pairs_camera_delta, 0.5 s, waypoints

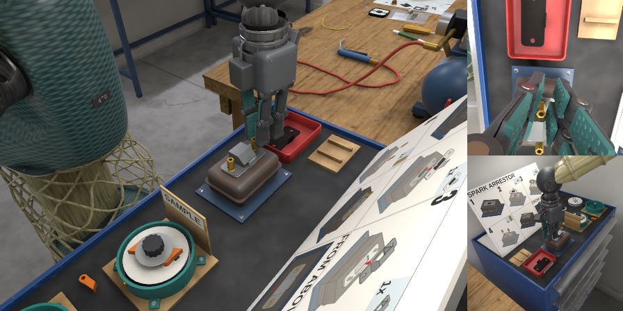R 49 -44 561, 6 74 67, 57 52 -63, 14. Camera 438, -5 -74 -67

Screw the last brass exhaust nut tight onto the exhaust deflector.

position x=-8 y=-3 z=+5 rotation rx=-1.5 ry=-21.4 rz=-19.3 grip=-14
